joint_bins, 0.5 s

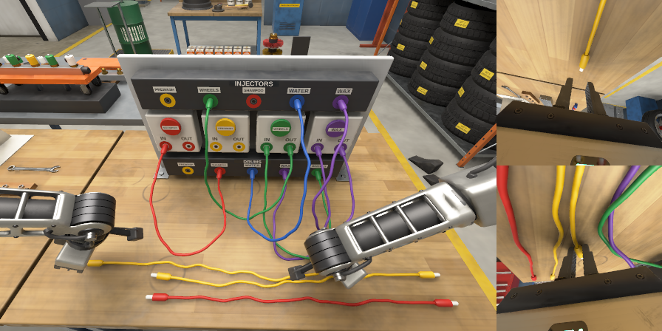R joints 75 32 -128 117 -138 89 -17, 328 -226 15, 27 -46 -85, 86 50 0, 13. L joints 82 59 -125 117 -130 89 -19, 323 378 60, 2 57 -82, -100 2 -1, 25. Torso joints 480. Base. Head 0 46. Camera 120 0 555, 70 0 -72, 0 -100 0

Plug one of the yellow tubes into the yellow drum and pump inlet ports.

128 128 128 128 128 128 128 0 106 106 129 104 127 119 143 59 128 128 128 128 128 128
